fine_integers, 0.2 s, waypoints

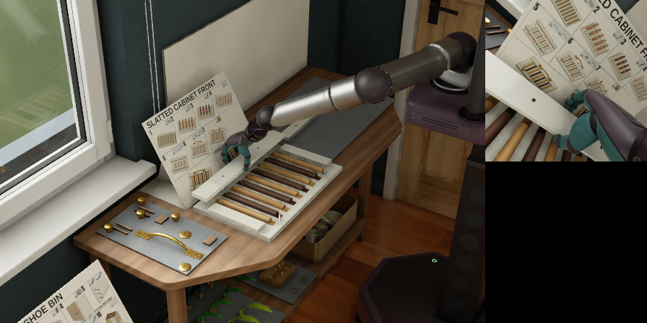R 594 385 69, 1 -5 -100, 100 0 1, 49, tips 16 14 125, 24 78 125, 7 78 125, -10 43 56, -22 42 51. Base. Camera -543 1997 1382, 48 -69 -55, -83 -56 -1
59410,38502,6943,21869,21902,-426,4897,1560,1432,12454,2392,7820,12520,688,7837,12548,-1001,4304,5563,-2198,4171,5066,0,0,0

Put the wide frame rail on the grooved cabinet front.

59412,38522,6832,21854,21983,-492,3416,1810,4668,11641,2258,6152,12215,612,6153,12052,-1013,4330,5553,-2159,4172,5058,7,2,0
